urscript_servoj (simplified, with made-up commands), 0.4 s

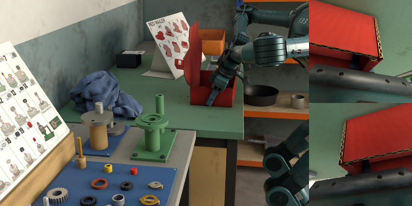R joints 94 25 -105 117 -120 79 -80, 441 -52 20, 46 -1 -89, 3 100 0, 9. L joints 98 52 -110 126 60 -69 80, 446 189 18, 43 -1 -90, 2 100 0, 9. Torso joints 286. Base. Camera 310 1572 523, 23 -91 -34, -97 -24 -3
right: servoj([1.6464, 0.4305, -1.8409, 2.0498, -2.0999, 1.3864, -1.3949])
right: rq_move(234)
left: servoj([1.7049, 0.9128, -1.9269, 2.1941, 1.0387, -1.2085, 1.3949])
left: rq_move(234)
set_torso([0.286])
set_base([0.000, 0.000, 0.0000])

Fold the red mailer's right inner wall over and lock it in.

right: servoj([1.6430, 0.4295, -1.8436, 2.0479, -2.1042, 1.3838, -1.3937])
right: rq_move(199)
left: servoj([1.7011, 0.9169, -1.9295, 2.1920, 1.0342, -1.2037, 1.3915])
left: rq_move(199)
set_torso([0.287])
set_base([0.000, 0.000, -0.0001])
